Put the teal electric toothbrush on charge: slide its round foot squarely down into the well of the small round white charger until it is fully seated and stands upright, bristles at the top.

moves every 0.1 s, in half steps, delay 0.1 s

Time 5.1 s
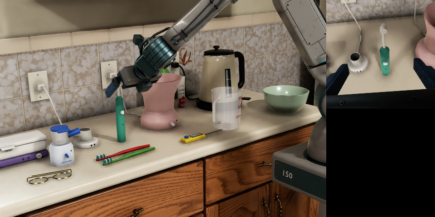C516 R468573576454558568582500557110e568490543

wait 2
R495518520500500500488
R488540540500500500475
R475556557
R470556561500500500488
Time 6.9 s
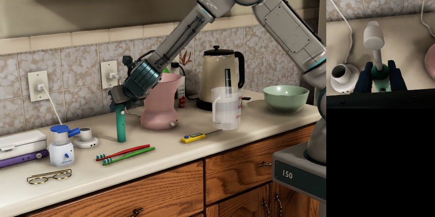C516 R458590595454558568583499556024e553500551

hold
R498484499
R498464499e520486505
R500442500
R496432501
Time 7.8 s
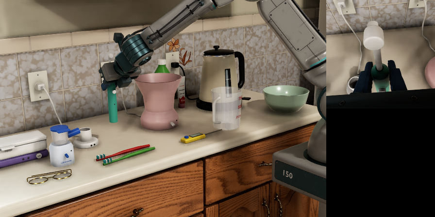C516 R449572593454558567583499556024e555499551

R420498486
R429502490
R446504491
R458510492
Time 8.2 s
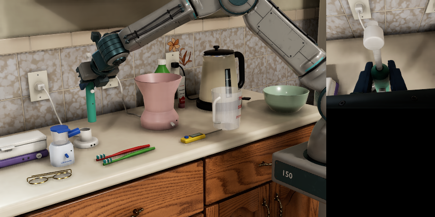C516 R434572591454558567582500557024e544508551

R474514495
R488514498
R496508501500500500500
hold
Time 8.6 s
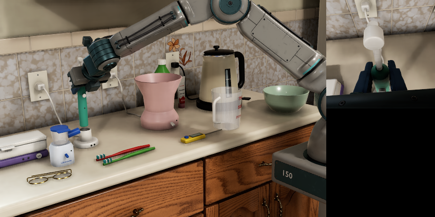C516 R430575590453557567582500557024e541512551

hold
hold
R504506499
R505512498e500502506
R504516499
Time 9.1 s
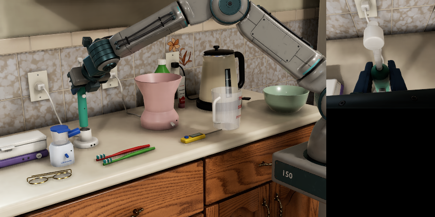C516 R431576590454557567582500557024e541512551

R502520501
R500522500
R501526498
R502526501
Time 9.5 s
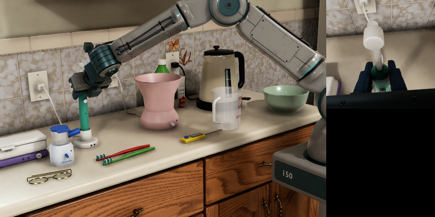C516 R431580590454557567582500557024e540514551

R500524500
R500520500
R501514498
R501508498
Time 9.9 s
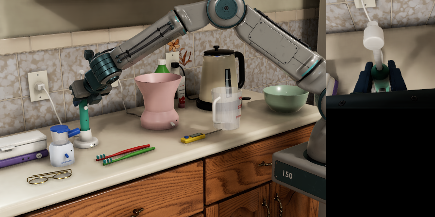C516 R431585590454557568582500557024e538515551

hold
R500504500
hold
R500504500500500500531
hold
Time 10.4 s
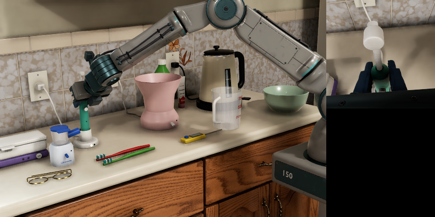C516 R431585590453557568582500557024e538515551

hold
hold
R503498497500500500522
R509488486
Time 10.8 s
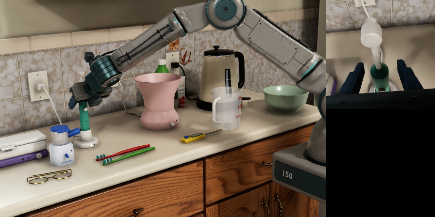C516 R431586590453557568582500557070e538515551

R518476474500500500511
R527464459
R536456447500500500511
R539452444
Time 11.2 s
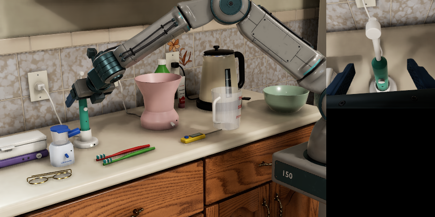C516 R435580584453557568582500557099e544508547

R537452445498500499511
R531462456498502499500
R523472466
R510484482
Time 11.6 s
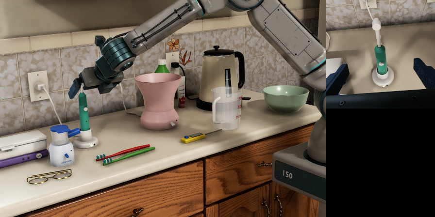C516 R443571573453557567582500557110e551501543

R504494495
R500500500
hold
hold
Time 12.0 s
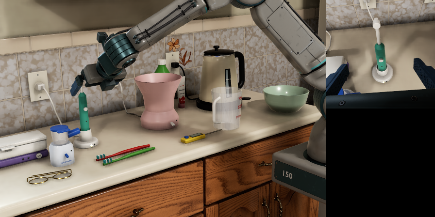C516 R444570572454558567583500556110e551501542

hold
hold
hold
hold
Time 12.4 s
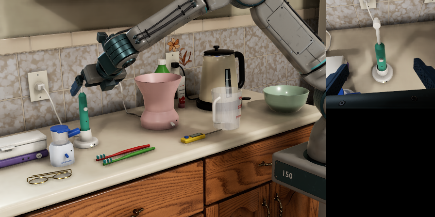C516 R444570572454558567583500556110e551501542

hold
hold
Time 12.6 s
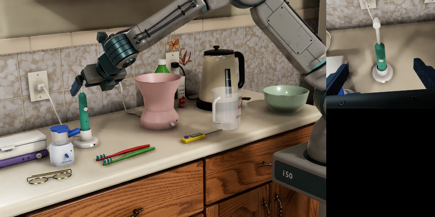C516 R444570572454558567583500557110e551501542

hold
hold
R500500500
done
